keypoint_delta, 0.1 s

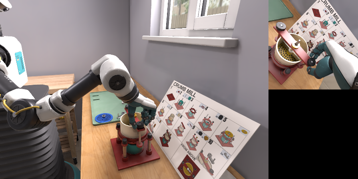R 23 299 438, 0 100 -1, 79 1 61, 31, tips 15 24 124, 24 70 125, 7 70 125, -10 39 63, -22 39 57. Base. Camera 490, 0 36 93, 100 -1 0

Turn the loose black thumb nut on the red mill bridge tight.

R501500499515501494485500509t500500500i500500500m500500500r500500502l501500502 B500500500
